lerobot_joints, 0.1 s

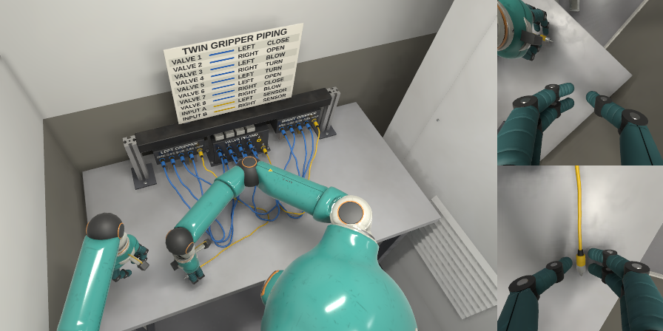R joints 104 27 -69 97 83 -95 -72, 421 61 29, -1 -1 -100, -96 29 0, 20, tips 0 -19 145, 12 18 147, -12 18 146. L joints 123 67 -77 99 108 -96 -30, 504 175 202, 1 0 -100, 0 100 0, 15, tips 0 17 146, 12 -16 146, -12 -15 147. Torso joints 406. Base. Camera 86 278 1128, 31 -49 -82, -83 -56 2
{"right_j1.pos": 103.6, "right_j2.pos": 26.5, "right_j3.pos": -69.2, "right_j4.pos": 96.8, "right_j5.pos": 82.8, "right_j6.pos": -94.9, "right_j7.pos": -71.9, "right_grip.pos": 16, "right_thumb_x.pos": 0.0, "right_thumb_y.pos": -19.2, "right_thumb_z.pos": 145.3, "right_index_x.pos": 11.5, "right_index_y.pos": 18.4, "right_index_z.pos": 146.6, "right_middle_x.pos": -11.5, "right_middle_y.pos": 18.2, "right_middle_z.pos": 146.4, "left_j1.pos": 122.9, "left_j2.pos": 67.4, "left_j3.pos": -76.7, "left_j4.pos": 98.6, "left_j5.pos": 108.0, "left_j6.pos": -96.2, "left_j7.pos": -30.2, "left_grip.pos": 12, "left_thumb_x.pos": 0.0, "left_thumb_y.pos": 16.7, "left_thumb_z.pos": 145.9, "left_index_x.pos": 11.5, "left_index_y.pos": -16.0, "left_index_z.pos": 146.3, "left_middle_x.pos": -11.5, "left_middle_y.pos": -15.3, "left_middle_z.pos": 146.7, "t1.pos": 405.9, "forward.pos": 0.0, "left.pos": 0.0, "turn_left.pos": 0.0}

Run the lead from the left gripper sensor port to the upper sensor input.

{"right_j1.pos": 102.5, "right_j2.pos": 26.2, "right_j3.pos": -70.1, "right_j4.pos": 96.5, "right_j5.pos": 81.5, "right_j6.pos": -93.9, "right_j7.pos": -72.2, "right_grip.pos": 14, "right_thumb_x.pos": 0.0, "right_thumb_y.pos": -19.2, "right_thumb_z.pos": 146.3, "right_index_x.pos": 11.5, "right_index_y.pos": 17.4, "right_index_z.pos": 146.6, "right_middle_x.pos": -11.5, "right_middle_y.pos": 17.2, "right_middle_z.pos": 146.4, "left_j1.pos": 122.9, "left_j2.pos": 67.4, "left_j3.pos": -76.7, "left_j4.pos": 98.6, "left_j5.pos": 108.0, "left_j6.pos": -96.2, "left_j7.pos": -30.2, "left_grip.pos": 12, "left_thumb_x.pos": 0.0, "left_thumb_y.pos": 17.5, "left_thumb_z.pos": 145.7, "left_index_x.pos": 11.5, "left_index_y.pos": -16.7, "left_index_z.pos": 146.5, "left_middle_x.pos": -11.5, "left_middle_y.pos": -15.2, "left_middle_z.pos": 146.7, "t1.pos": 405.8, "forward.pos": 0.0, "left.pos": 0.0, "turn_left.pos": 0.0}
